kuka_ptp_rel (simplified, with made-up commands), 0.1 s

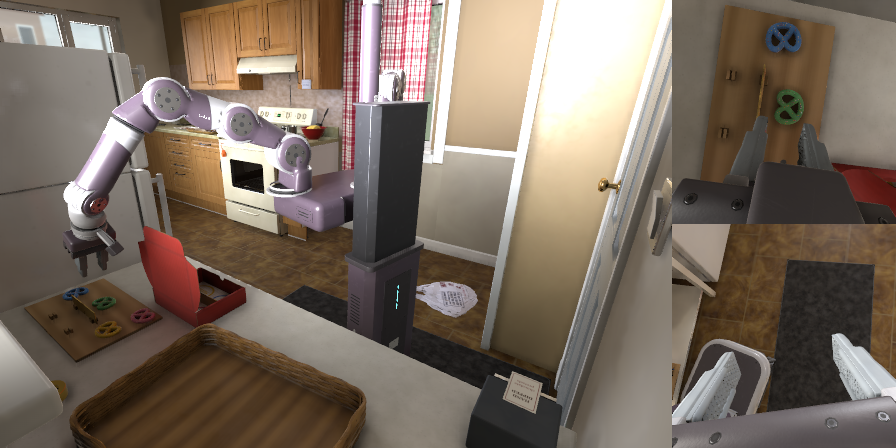R joints 61 10 60 111 89 32 0, 263 -313 128, 46 26 -85, 50 -87 0, 94. L joints 78 58 -1 87 -136 -34 76, 241 678 140, 42 7 -91, 19 -98 1, 34. Torso joints 760. Base. Camera -769 758 566, 69 -63 -36, -67 -74 1

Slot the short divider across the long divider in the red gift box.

L: PTP_REL {A1 0.64, A2 2.91, A3 -0.27, A4 -3.08, A5 -0.50, A6 -0.44, A7 0.16}
